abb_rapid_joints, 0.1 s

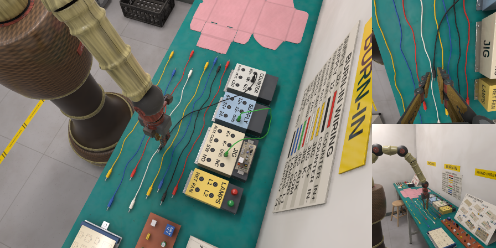R joints 30 42 39 72 -5 26 85, 550 -308 63, -2 -3 -100, 94 -35 0, 19. Torso joints 407. Base. Camera 711 -587 895, -8 38 -92, 99 11 -5
MoveAbsJ [29.8,42.3,39.3,72.1,-4.6,26.0,84.9], vmax, fine, tool0;
g_MoveTo 19.0;
Set_torso [407.3];
Set_base [0.0,0.0,0.0];

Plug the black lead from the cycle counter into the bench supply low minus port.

MoveAbsJ [29.8,43.8,39.4,71.1,-4.7,25.4,85.0], vmax, fine, tool0;
Set_base [0.0,-0.1,0.0];
